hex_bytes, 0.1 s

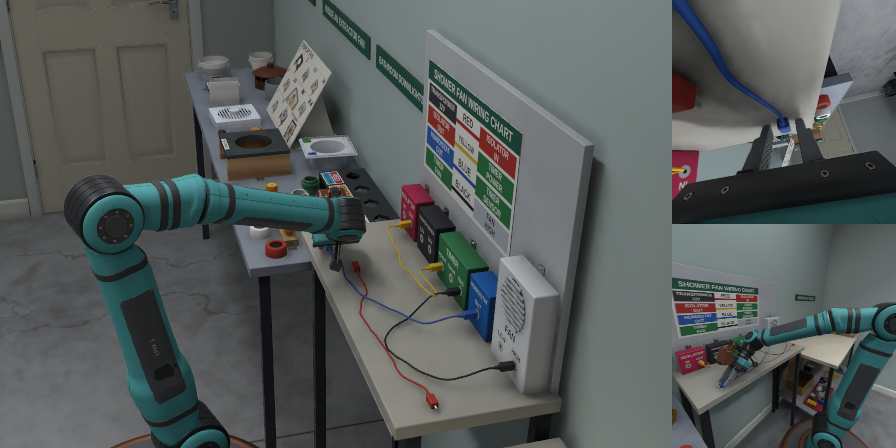R -14 1001 1854, -16 67 73, -98 0 -22, 32. Camera 1019, 0 46 89, 100 0 0

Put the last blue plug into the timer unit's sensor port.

7FD803804800800800FFF
